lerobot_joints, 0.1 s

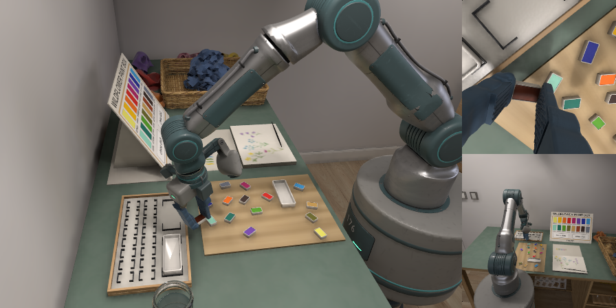R joints -1 43 92 -10 57 -119, 586 -21 58, -19 -14 -97, -79 -57 23, 28. Torso joints 161. Base. Camera 651 634 671, -16 -82 -55, -98 17 4
{"j1.pos": -1.4, "j2.pos": 43.1, "j3.pos": 91.6, "j4.pos": -9.5, "j5.pos": 56.5, "j6.pos": -118.7, "grip.pos": 31, "t1.pos": 160.8, "forward.pos": 0.0, "left.pos": 0.0, "turn_left.pos": 0.0}

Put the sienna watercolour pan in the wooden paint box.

{"j1.pos": 2.0, "j2.pos": 51.6, "j3.pos": 74.4, "j4.pos": -4.9, "j5.pos": 66.7, "j6.pos": -107.8, "grip.pos": 28, "t1.pos": 160.7, "forward.pos": 0.0, "left.pos": 0.1, "turn_left.pos": 0.0}
